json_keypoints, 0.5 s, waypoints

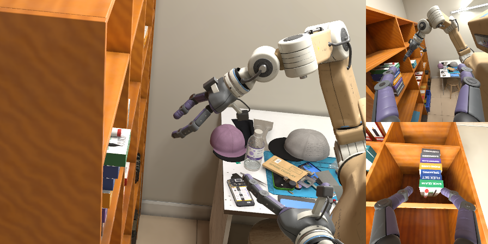R 473 -171 332, 71 1 -71, -1 100 0, 60, tips 0 -38 146, 0 38 147. L 271 110 406, 15 -99 -7, -98 -14 -13, 126, tips 0 75 146, 0 -74 147. Camera 490 973 1066, -2 -84 -54, -100 -4 9
{"right": {"points": [387.8, -172.3, 416.8, 472.9, -211.1, 331.7, 472.2, -131.5, 332.0], "thumb": [0.0, -38.4, 145.8], "index": [0.0, 37.8, 146.7]}, "left": {"points": [253.5, 228.7, 413.8, 199.6, 100.1, 396.4, 343.1, 120.4, 415.0], "thumb": [0.0, 74.6, 146.0], "index": [0.0, -74.1, 146.5]}}

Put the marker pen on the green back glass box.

{"done": true}
